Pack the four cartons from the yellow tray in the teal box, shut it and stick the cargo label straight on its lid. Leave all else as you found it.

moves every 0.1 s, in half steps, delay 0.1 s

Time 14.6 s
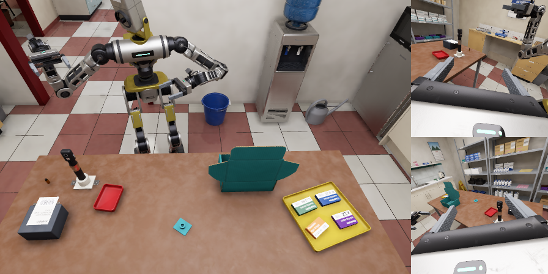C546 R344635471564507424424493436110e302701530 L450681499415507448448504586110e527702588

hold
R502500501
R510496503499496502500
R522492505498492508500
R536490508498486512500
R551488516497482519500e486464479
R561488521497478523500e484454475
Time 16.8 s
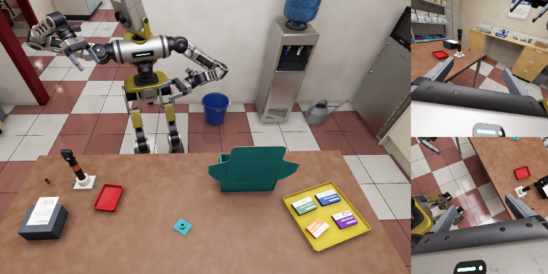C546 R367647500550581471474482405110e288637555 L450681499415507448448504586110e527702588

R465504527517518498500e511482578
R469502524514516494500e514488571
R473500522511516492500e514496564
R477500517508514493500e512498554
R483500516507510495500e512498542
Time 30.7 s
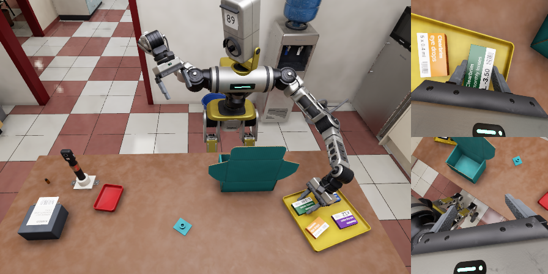C546 R476648453543582462433500426110e431634535 L610736373454587482464500593053e647691453

L505460512503496499500
L513446539509490500500
L519444567515482501500
L522454586519476503500
L517466595520472501500
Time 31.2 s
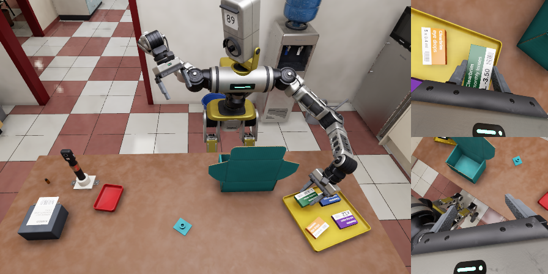C546 R476648453543582462433500426110e431634535 L613724382456588484454494589053e657687462

L507474594520470501500
L492472591520468501500
L478466584517466502500
L461460577515466501500
L445452566512466499500
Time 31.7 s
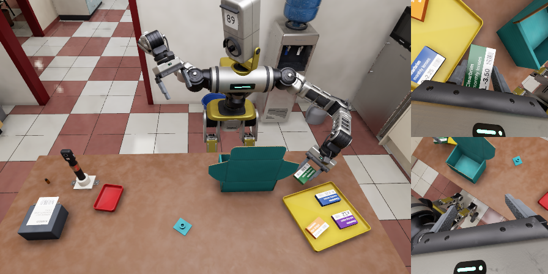C546 R476648453543582462433500426110e431634535 L611715406460590485431481570053e667681477

L431448554508466498500
L422448540504466497500
L414452529500466496500
L408460519498466495500
L405470508496466495500
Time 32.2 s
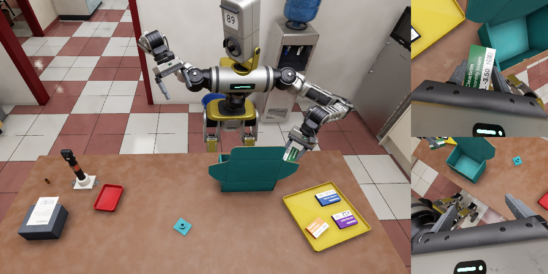C546 R476648453542582462433500426110e431634535 L592702418469592477412481544053e662680466

L405484495492466494500
L407498483491466491500e409494402
L409512472490468490500e411470412
L412524465485468490500e413460425
L418534459485468490500e408462435
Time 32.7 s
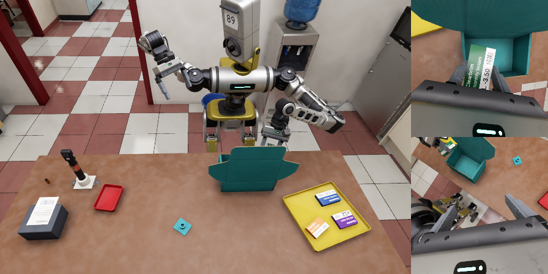C546 R476648453542582462433500426110e431634535 L567701414486592462402491516053e639676441

L425538458485470490500e401480448
L442532465489478492500e419494466
L461524475492486494500e443490479
L481514485496492498500e472488489
Le490496497
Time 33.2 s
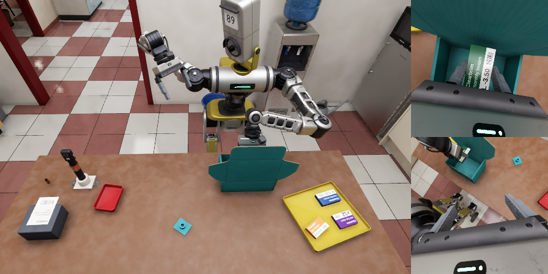C546 R476648453542582462433500426110e431634535 L552709406502588452400500497053e622673433

hold
L502500501500500500500
L502502501
L502514501
L500530500
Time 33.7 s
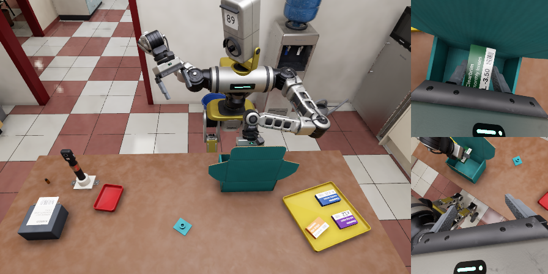C546 R476648453543582462433500426110e431634535 L551710405503587451400500495053e621673433

L500554500
L502574501
L502582501
L501578503
L501560503
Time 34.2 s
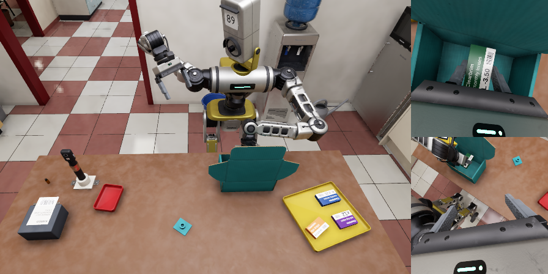C546 R476648453543582462433500426110e431634535 L551727405503587451400500495053e622682435

L502540501
L500524500
L500514500502500501513
L500506500
hold
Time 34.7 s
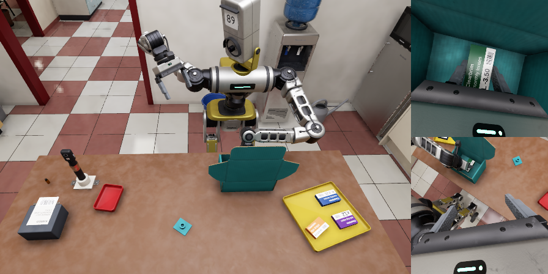C546 R476648453543582462433500426110e431634535 L551735405502588452400500495066e622685436

hold
L500500500
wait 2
L502482501
L504460502
L512434502
L520416504
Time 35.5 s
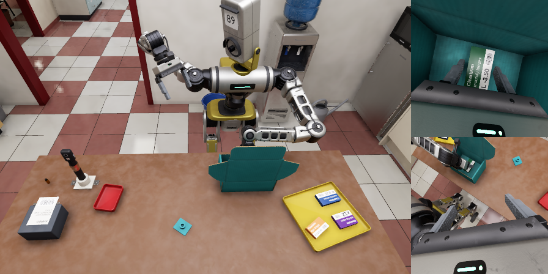C546 R476648453543582462433500426110e431634535 L552730406502588452400500495066e623682436

L536410508
L554418513499500502500
L571436515
L585454515499500502500e588470540
L595472514501500503500
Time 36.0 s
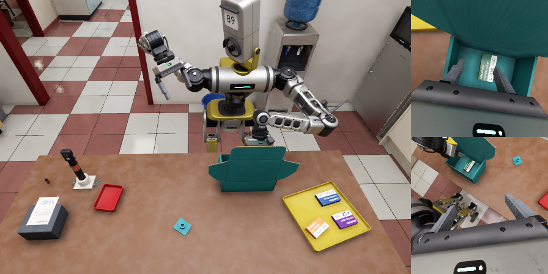C546 R476648453543582462433500426110e431634535 L566709409501587451400499496066e639672440

L600484512501500503505
L600496508501500503500
L601504502499500502506
L601510493499500502500
L601514485499500502507
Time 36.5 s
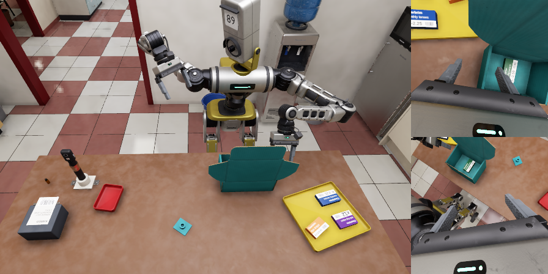C546 R476648453543582462433500426110e431635535 L592707410498587451400496496077e663670463

L599518476
L597520467500498500508
L591522460500496500500
L586524453501494498510
L584526445501490498500e502496508
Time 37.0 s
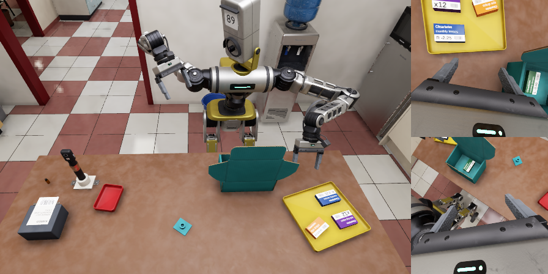C546 R476648453543582462433500426110e431634535 L616711403498587451400495495092e670668478

L580528438502486496507e498500492
L574526433500482496500e492506477
L563526432499478493500
L549520442499480493500
L530516460500486496500
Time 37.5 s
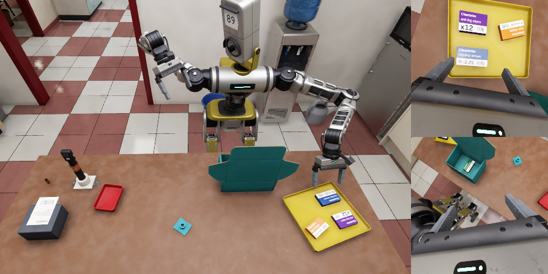C546 R476648453543582462433500426110e431634535 L638719385509587452402499479109e668670473

L515508481501492498500
hold
hold
L498500499
hold
L498510499498498499500
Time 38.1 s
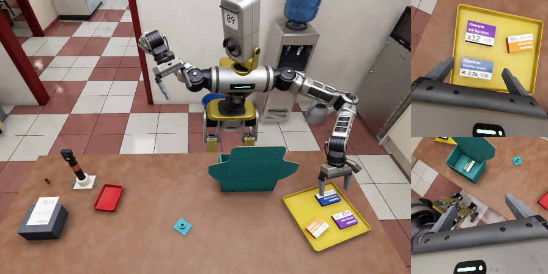C546 R476648453543582462433500426110e431634535 L641721382513588453403500475109e667671471

L497522501498496499500
L497538501499494502500
L499548502499494502500
L499550502500496500500
L500542500
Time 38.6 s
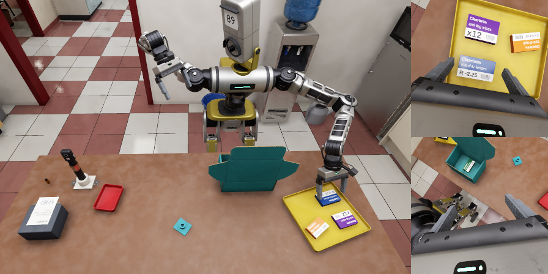C546 R476648453543582462433500426110e431634535 L640729382514587453404500471109e666674471

L500530500
L500520500
L500510500
hold
hold
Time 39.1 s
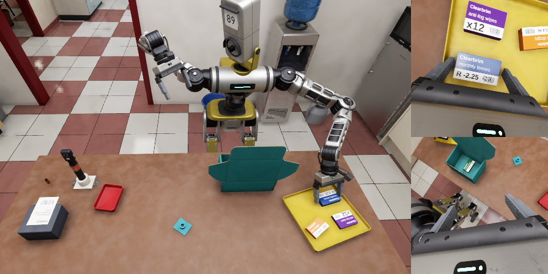C546 R476648453543582462433500426110e431634535 L640735382515587453405500470109e665676470

L500500500500500500475
hold
hold
hold
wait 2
L495482504
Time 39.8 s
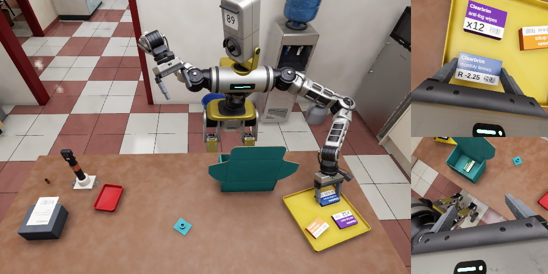C546 R476648453543582462433500426110e431634535 L640735382515587453405500470092e665676470

L489464512501502503500
L471450534502504505500
L451450558505506507500
L437460573507508508500
L430470576506510510500
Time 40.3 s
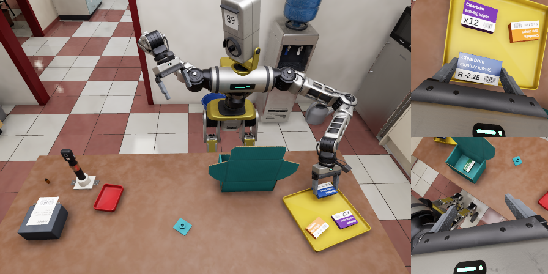C546 R476648453543582462433500426110e431634535 L632725391510589454404497474092e669672475

L427474574506510510500
L423472572506508510500e505484507
L419464563505508507500
L417456553503508506500
L413452540503508504500
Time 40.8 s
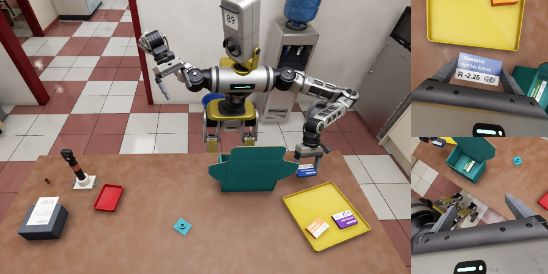C546 R476648453543582462433500426110e431634535 L614718408500591457402491480092e670669477

L412448526502508501500
L406454511501506498500
L402464502497506496500
L399480494496506495500
L397492489494506494500e413496408
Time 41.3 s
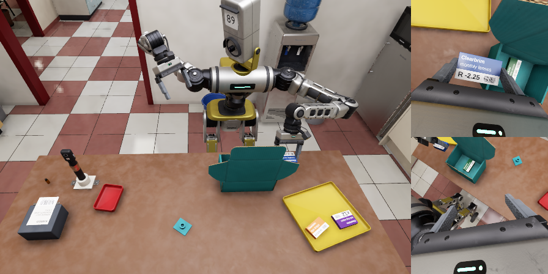C546 R476648453542582462433500426110e431634535 L587705414497590457401491487092e655670453

L396504483495506493500
L397512481495506493500
L399516481495506493500
L404518481492506494500
L424516485494506494500
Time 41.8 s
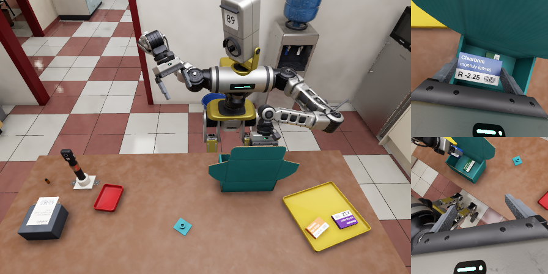C546 R476648453542582462433500426110e431634535 L563707410501589454400497492092e633670437

L449512489496504495500
L476506494498502499500
L492502498
hold
hold
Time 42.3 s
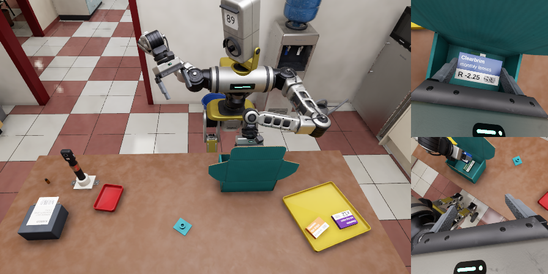C546 R476648453542582462433500426110e431634535 L550709407502587451400500495092e621671432

L502518501
L502540501
L502568501
L502584501
L502576501500502500500
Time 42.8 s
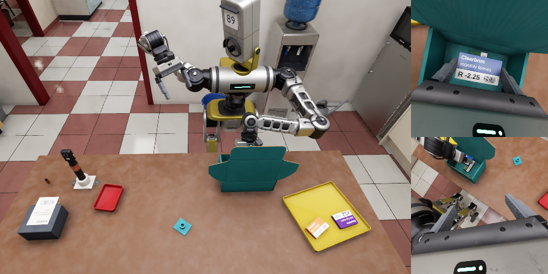C546 R476648453543582462433500426110e431634535 L551720407503587451400500495092e621677434

L502556501
L502534501
L500520500502500501514
L500508500
L500504500
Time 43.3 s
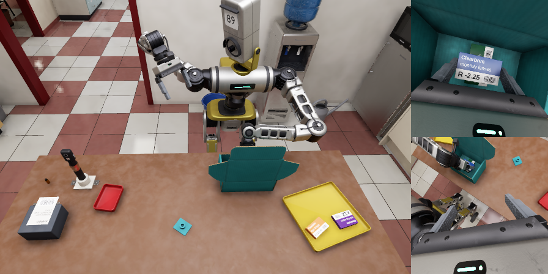C546 R476648453543582462433500426110e431634535 L551731407502588452400500496106e622682435

hold
hold
hold
L502478501
L506454501
L517426502e519456494
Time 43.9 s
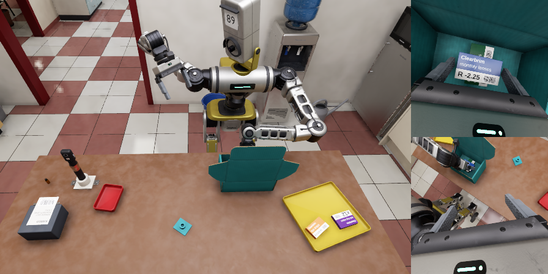C546 R476648453543582462433500426110e431634535 L551729407502588452400500496106e623680435

L533410506
L554412508
L576430511499500502500
L594452511
L605470511
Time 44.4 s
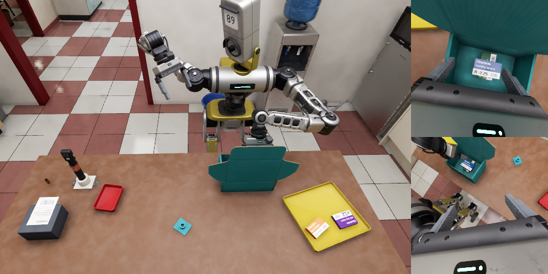C546 R476648453543582462433500426110e431634535 L565708409501587451400499496106e639669440

L609486508502502501500
L609498504
L610506497499500502500
L611508491
L609510483500498500500
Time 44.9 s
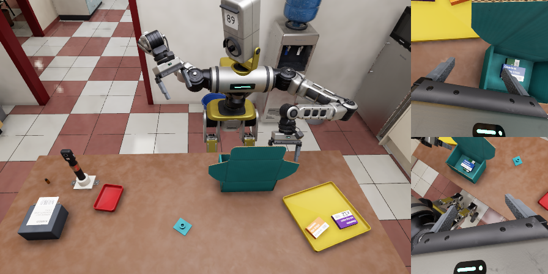C546 R476648453543582462433500426110e431634535 L594706410499587451400497497106e664668465

L607514473500496500497e544484584
L604516462500496500500
L601518454498496499500
L594520443498492499500
L586522432498490499500
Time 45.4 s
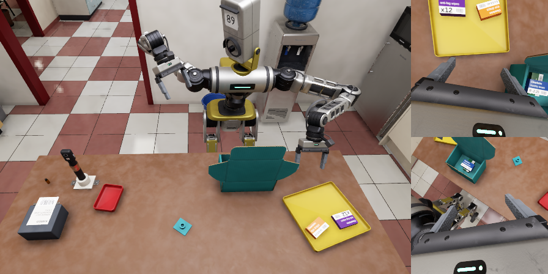C546 R476648453543582462433500426110e431635535 L622710401501587451400497494103e671666481

L574522419499488497500
L567522413497486496500
L557522406496486498500
L550520402496484498500
L543520398496484495500
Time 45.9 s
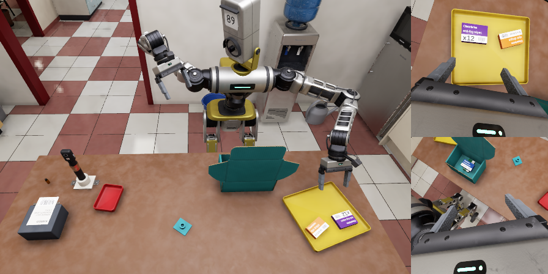C546 R476648453543582461433500426110e431635535 L641716378508586450402498482103e666669469

L537520400496484495500e453508426
L527516419496486498500
L517508443496490498500
L507504470
L499500488498498499500
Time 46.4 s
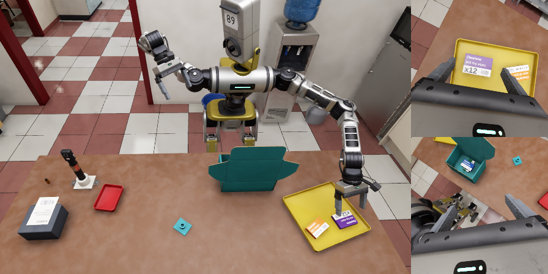C546 R476648453542582462433500426110e431634535 L650720358515585450404500471103e657671456

hold
hold
hold
hold
L500510500
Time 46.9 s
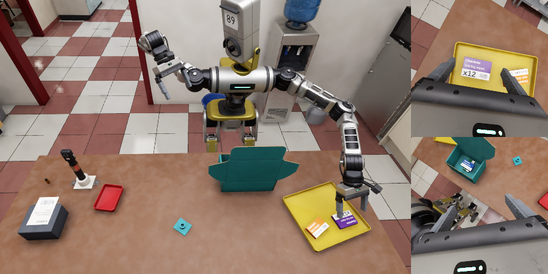C546 R476648453543582462433500426110e431634535 L649720358516585449404500471103e657671456

L500522500
L498540499
L498550499
L498552499
L500544500
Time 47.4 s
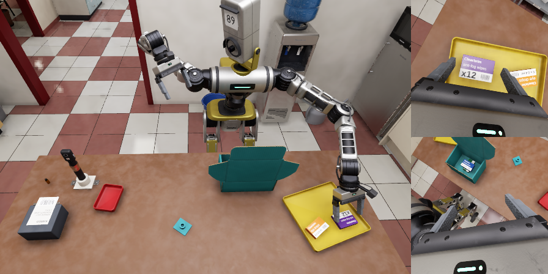C546 R476648453543582462433500426110e431634535 L649729357516585449404500470103e656674455

L500530500
L500520500
hold
L500502500
hold
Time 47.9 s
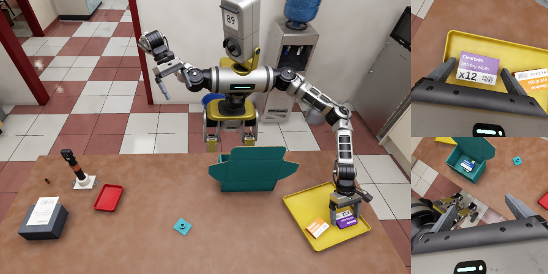C546 R476648453543582462433500426110e431634535 L649735357516585449404500471103e655677455

L500500500500500500471
L500500500
hold
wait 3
L497482505
L490464515502502501500
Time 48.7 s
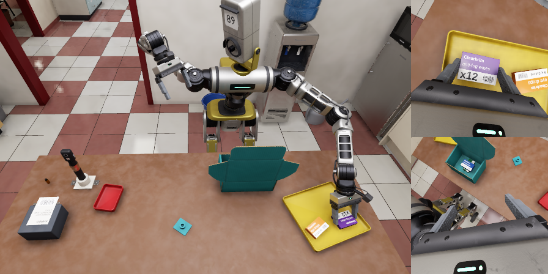C546 R476648453543582462433500426110e431635535 L649735357516585449404500471082e655677455

L474454541504506500500
L458458566506510501500
L450468582509514500500
L444476588509514500500
L443480590509514500500
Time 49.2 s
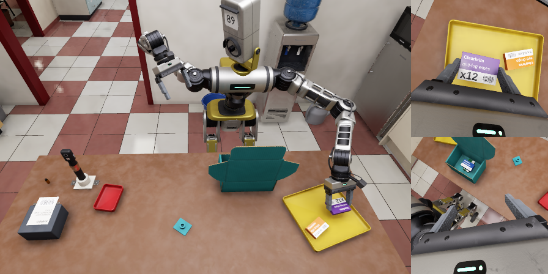C546 R476648453543582462433500426110e431634535 L640725372512587452402502479082e664672465

L442480592508514502500
L443474590508512502500
L445466586508510502500e516476529
L446456580506508501500
L445450575504508500500
